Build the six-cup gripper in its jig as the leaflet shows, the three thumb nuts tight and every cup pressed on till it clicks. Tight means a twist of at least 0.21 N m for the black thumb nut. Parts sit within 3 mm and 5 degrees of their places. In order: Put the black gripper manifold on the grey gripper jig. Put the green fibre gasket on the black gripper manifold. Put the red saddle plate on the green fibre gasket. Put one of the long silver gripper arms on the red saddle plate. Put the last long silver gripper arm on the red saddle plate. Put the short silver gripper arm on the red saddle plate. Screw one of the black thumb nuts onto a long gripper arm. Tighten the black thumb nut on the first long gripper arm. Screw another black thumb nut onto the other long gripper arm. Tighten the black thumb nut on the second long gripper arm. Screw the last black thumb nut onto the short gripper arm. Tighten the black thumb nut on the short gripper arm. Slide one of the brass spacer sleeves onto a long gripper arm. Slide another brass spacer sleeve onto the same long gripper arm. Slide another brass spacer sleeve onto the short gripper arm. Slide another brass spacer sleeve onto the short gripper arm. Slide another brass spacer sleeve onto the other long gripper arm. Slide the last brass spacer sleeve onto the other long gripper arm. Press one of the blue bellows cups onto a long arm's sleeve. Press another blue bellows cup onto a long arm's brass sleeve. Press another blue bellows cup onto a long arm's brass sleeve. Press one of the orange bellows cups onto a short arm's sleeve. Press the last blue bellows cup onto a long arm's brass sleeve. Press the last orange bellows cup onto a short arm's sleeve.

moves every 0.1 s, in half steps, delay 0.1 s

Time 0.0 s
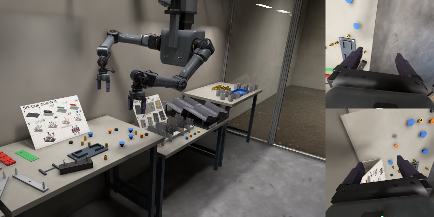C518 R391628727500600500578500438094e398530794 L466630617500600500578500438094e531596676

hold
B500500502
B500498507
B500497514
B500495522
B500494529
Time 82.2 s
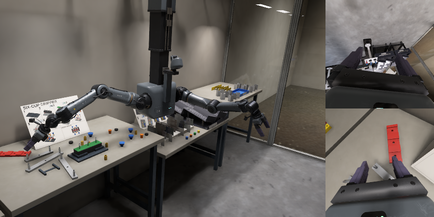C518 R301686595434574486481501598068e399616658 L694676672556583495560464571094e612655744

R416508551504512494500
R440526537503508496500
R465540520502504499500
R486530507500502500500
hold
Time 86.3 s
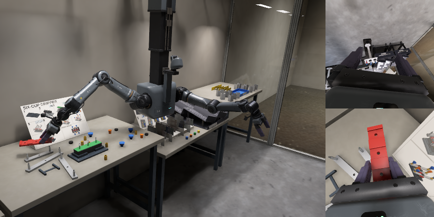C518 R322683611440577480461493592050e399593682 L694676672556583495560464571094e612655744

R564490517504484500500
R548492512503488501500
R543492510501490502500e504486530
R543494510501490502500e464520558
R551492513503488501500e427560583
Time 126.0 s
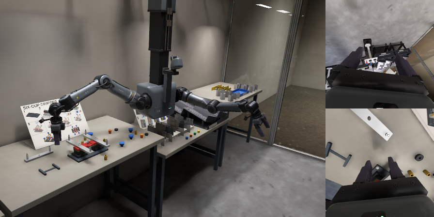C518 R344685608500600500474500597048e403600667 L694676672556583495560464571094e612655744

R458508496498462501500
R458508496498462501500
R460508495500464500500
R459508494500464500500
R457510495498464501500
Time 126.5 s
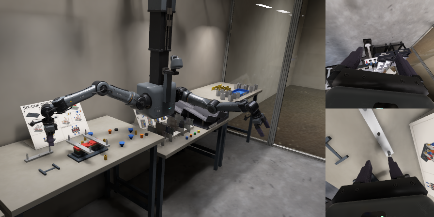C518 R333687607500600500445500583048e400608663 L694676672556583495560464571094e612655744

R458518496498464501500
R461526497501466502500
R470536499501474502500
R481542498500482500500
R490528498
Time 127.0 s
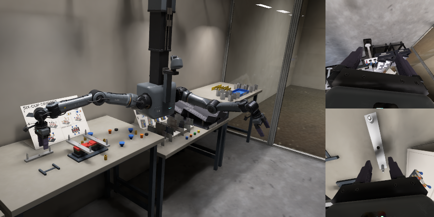C518 R323694606500600500422500563048e395623660 L694676672556583495560464571094e612655744

R495510498498498501500
R497500499
hold
hold
R503510501
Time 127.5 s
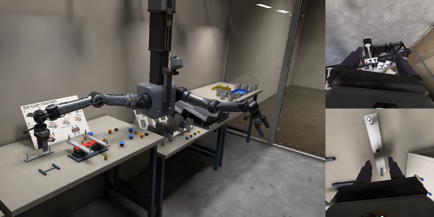C518 R323696606500600500421500561048e394627660 L694676672556583495560464571094e612655744

R503522501
R503528501502500499500
R502530499
R500524500
R500514500
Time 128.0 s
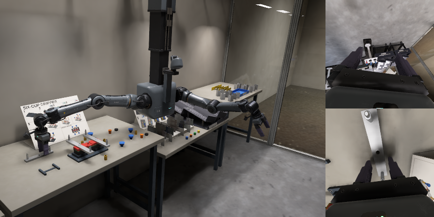C518 R323703606500600500421500561048e394630660 L694676672556583495560464571094e612655744

R500508500
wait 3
R500500500500500500460
R500500500500500500460
R500500500500500500460
hold
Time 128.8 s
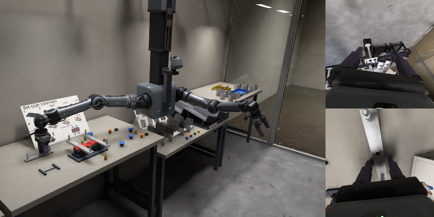C518 R323704606500600500421500561048e394631660 L694676672556583495560464571094e612655744

R500500500500500500460
R500500500500500500470
hold
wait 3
R504464500500502500500
R512430501500508500500
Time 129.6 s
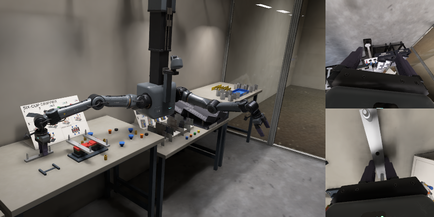C518 R324702606501600501421500562029e394629660 L694676672556583495560464571094e612656744

R526414503500520500500
R544420503502528499500
R555432504504532498500
R561450505505536497500
R559462506504538498500
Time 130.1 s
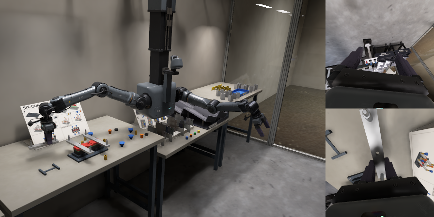C518 R334683607501600502438499578029e400610662 L694676672556583495560464571094e612655744

R556468505504536498500
R556474505504536498500
R556478505504538498500
R556480505504536498500
R556482505504536498500
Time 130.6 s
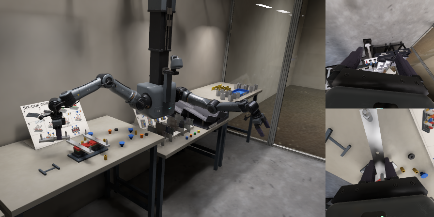C518 R350676609503600505469496595029e408596666 L694676672556583495560464571094e612655744

R556484505504536500500
R557486507506536499500
R556486505504536500500
R558486505504536500500
R556486505506536499500
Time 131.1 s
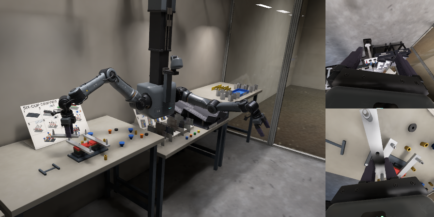C518 R368672611506600508507492599029e412586672 L694676672556583495560464571094e612655744

R556486505506536499500
R556486505505536502500
R556488505505534502500
R556490505504534500500
R556498505506536499500
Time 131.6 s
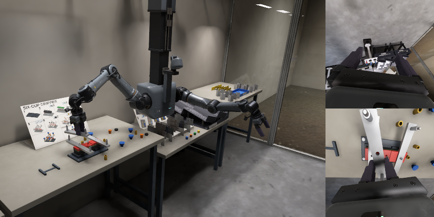C518 R382669612507599510537488592029e413583676 L694676672556583495560464571094e612655744

R555514504507536501500e476514510
R551532504505532502500e457530508
R534546505504520500500e457536504
R517552503503510501500e470532497
R506534499
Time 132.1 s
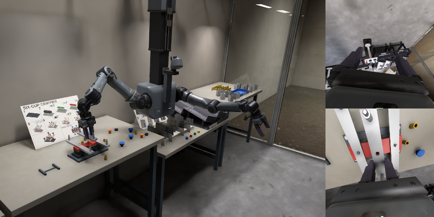C518 R395678614510599512561484577029e404590679 L694676672556583495560464571094e612656744

R502510499
hold
hold
R498502501
R496508500501500497500
R497512499
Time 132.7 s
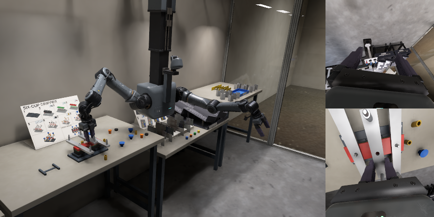C518 R395680614510599512561484577029e403591678 L694676672556583495560464571094e612656744

R498512501
R500506500
hold
hold
R497506499
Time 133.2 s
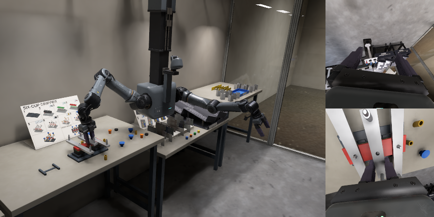C518 R395683614511599513561483577029e402592678 L694676672556583495560464571094e612656744

R497512499
R499512498
R496510497497498504500
R496508497489498510500
R499510498482498513500
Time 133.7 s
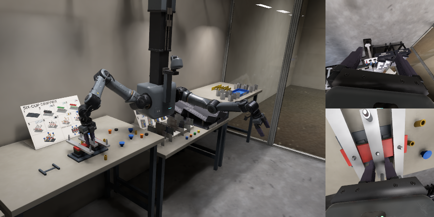C518 R395685614509599512562485577029e401593678 L695676672556583495560464571094e612656744

R499506498485498510500
hold
hold
R499496498500500500500
R499498498
